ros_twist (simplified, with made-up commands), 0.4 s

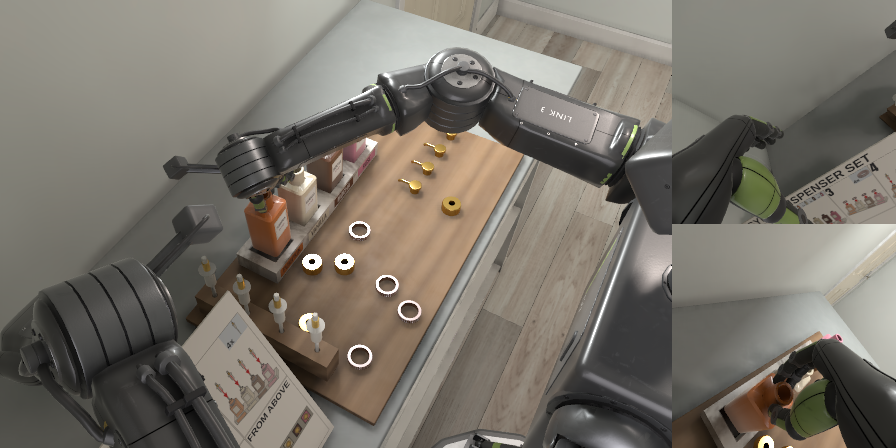R 595 -48 170, 2 -5 -100, 46 -89 6, 21, tips 15 30 124, 24 65 125, 7 65 125, -10 43 56, -22 42 51. L 467 355 411, 0 0 -100, -100 0 0, 96, tips 15 12 123, 21 -106 124, 4 -106 125, -13 -107 122, -28 -104 102. Base. Camera 158 455 920, 32 -54 -78, -86 -51 -1

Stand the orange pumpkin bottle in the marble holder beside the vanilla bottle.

right_twist: {linear: {x: -0.001, y: 0.000, z: -0.009}, angular: {x: 0.00, y: 0.02, z: 0.00}}
right_gripper: {position: 0.005}
right_thumb: {thumb_x: 0.000, thumb_y: 0.000, thumb_z: 0.000}
right_index: {index_x: 0.000, index_y: 0.000, index_z: 0.000}
right_middle: {middle_x: 0.000, middle_y: 0.000, middle_z: 0.000}
right_ring: {ring_x: 0.000, ring_y: 0.000, ring_z: 0.000}
right_little: {little_x: 0.000, little_y: 0.000, little_z: 0.000}
left_twist: {linear: {x: 0.000, y: 0.000, z: 0.000}, angular: {x: 0.00, y: 0.00, z: 0.00}}
left_gripper: {position: 0.096}
left_thumb: {thumb_x: 0.000, thumb_y: 0.000, thumb_z: 0.000}
left_index: {index_x: 0.000, index_y: 0.000, index_z: 0.000}
left_middle: {middle_x: 0.000, middle_y: 0.000, middle_z: 0.000}
left_ring: {ring_x: 0.000, ring_y: 0.000, ring_z: 0.000}
left_little: {little_x: 0.000, little_y: 0.000, little_z: 0.000}
cmd_vel: {linear: {x: 0.000, y: 0.000}, angular: {z: 0.000}}
